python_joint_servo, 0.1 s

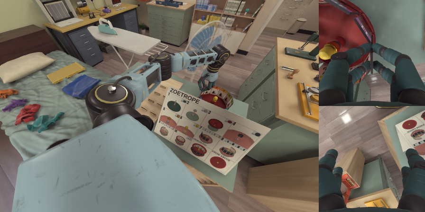R joints 128 55 -106 110 -65 97 144, 418 -216 355, 0 0 -100, 0 100 0, 112, tips 19 -66 131, 19 66 131, -19 66 131, -19 -66 131. L joints 73 39 -70 56 -105 90 112, 595 337 137, 0 -1 -100, -14 99 -1, 0, tips 18 7 131, 19 -7 131, -19 -7 131, -19 7 130. Torso joints 754. Base. Head 59 54. Camera 92 63 624, 30 50 -81, 85 -52 0
right.servo_j([2.234, 0.952, -1.852, 1.923, -1.129, 1.696, 2.515])
right.gripper.move(0.112)
right.move_thumb(0.019, -0.066, 0.131)
right.move_index(0.019, 0.066, 0.131)
right.move_middle(-0.019, 0.066, 0.131)
right.move_ring(-0.019, -0.066, 0.131)
left.servo_j([1.282, 0.687, -1.229, 0.981, -1.831, 1.574, 1.961])
left.gripper.move(0.000)
left.move_thumb(0.018, 0.007, 0.131)
left.move_index(0.019, -0.007, 0.131)
left.move_middle(-0.019, -0.007, 0.131)
left.move_ring(-0.019, 0.007, 0.130)
torso.move(0.754)
base.move(0.000, 0.000, 0.000)
head.move(1.023, 0.942)

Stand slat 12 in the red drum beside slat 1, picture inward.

left.servo_j([1.272, 0.683, -1.231, 0.973, -1.833, 1.560, 1.958])
left.move_thumb(0.018, -0.010, 0.122)
left.move_index(0.019, 0.016, 0.117)
left.move_middle(-0.019, 0.017, 0.116)
left.move_ring(-0.019, -0.015, 0.117)
head.move(1.021, 0.941)
